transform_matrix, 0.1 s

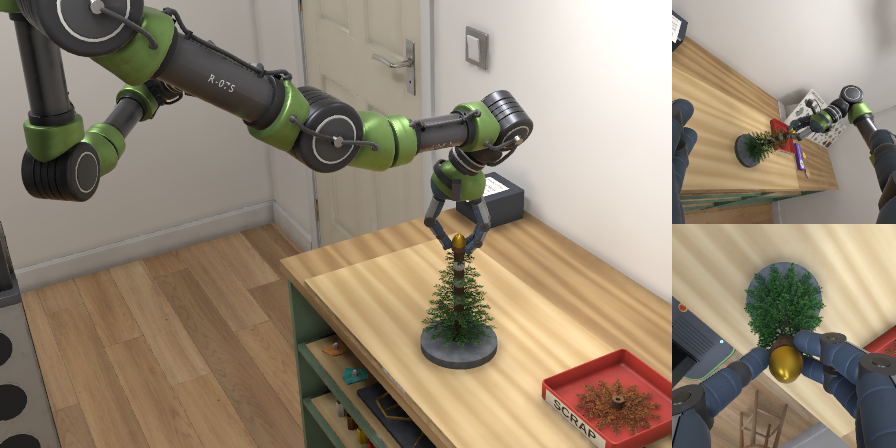R 650 -107 229, 0 0 -100, 81 -58 1, 19, tips 0 -19 146, 12 16 147, -12 19 147. L 448 289 427, 81 -54 -22, -19 -60 77, 126, tips 0 75 145, 12 -74 147, -12 -74 147. Base. Camera -57 -1266 1005, 34 81 -48, 91 -41 -6
right matrix: 0.584 0.812 0.004 0.650 0.812 -0.584 -0.004 -0.107 -0.001 0.005 -1.000 0.229; gripper: 0.019; thumb: 0.000 -0.019 0.146; index: 0.012 0.016 0.147; middle: -0.012 0.019 0.147
left matrix: 0.549 -0.188 0.814 0.448 0.589 -0.605 -0.536 0.289 0.594 0.774 -0.221 0.427; gripper: 0.126; thumb: 0.000 0.075 0.145; index: 0.012 -0.074 0.147; middle: -0.012 -0.074 0.147
base: 0.000 0.000 0.000

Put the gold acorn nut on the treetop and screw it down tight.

right matrix: 0.605 0.796 0.003 0.650 0.796 -0.605 -0.005 -0.108 -0.002 0.005 -1.000 0.229; thumb: 0.000 -0.022 0.146; index: 0.012 0.011 0.147; middle: -0.012 0.018 0.147
left matrix: 0.549 -0.189 0.814 0.448 0.588 -0.605 -0.537 0.288 0.594 0.774 -0.221 0.427
